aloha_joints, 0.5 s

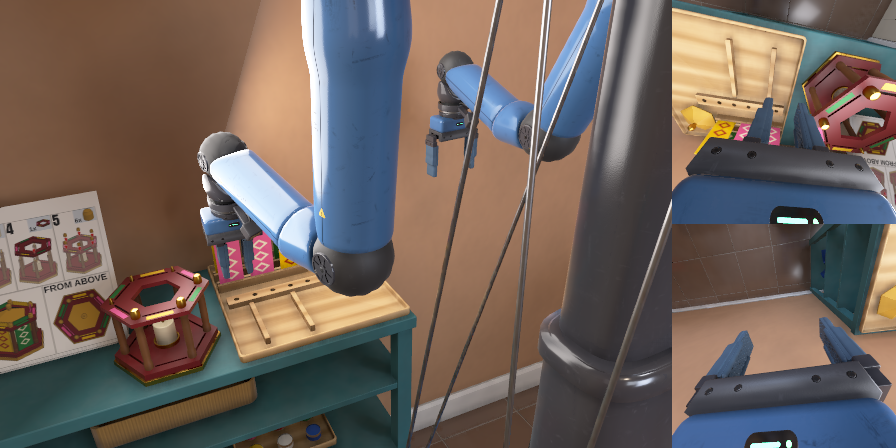R joints 6 20 87 0 -107 -6, 553 -264 1004, 0 0 -100, 0 100 0, 94. L joints 14 -4 110 2 -98 -17, 430 293 962, 14 0 -99, 6 100 1, 32. Torso joints 832. Base. Camera -410 458 1450, 82 -36 -44, -42 -91 -5
[0.239, -0.067, 1.916, 0.036, -1.713, -0.294, 0.34, 0.100, 0.357, 1.516, -0.001, -1.873, -0.100, 1.00, 0.832, 0.000, 0.000, 0.000]

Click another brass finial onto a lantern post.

[-0.058, -0.230, 1.865, -0.001, -1.495, -0.005, 0.53, 0.101, 0.357, 1.515, 0.000, -1.872, -0.101, 1.00, 0.832, 0.000, 0.000, 0.000]
